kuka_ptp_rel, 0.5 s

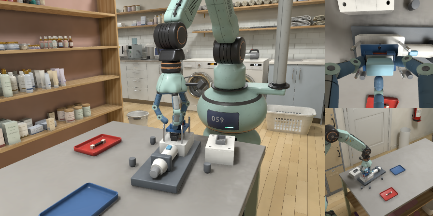R joints 5 25 104 2 42 14, 472 -42 910, 1 1 -100, 94 -35 1, 46, tips 0 -35 146, 32 20 147, -18 10 142. Torso joints 256. Base. Camera 1120 284 1145, -84 -47 -26, -48 88 -3

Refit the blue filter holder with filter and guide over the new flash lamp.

PTP_REL {A1 0.03, A2 1.14, A3 0.03, A4 0.05, A5 -1.16, A6 -0.10}
GRIP(31.5)
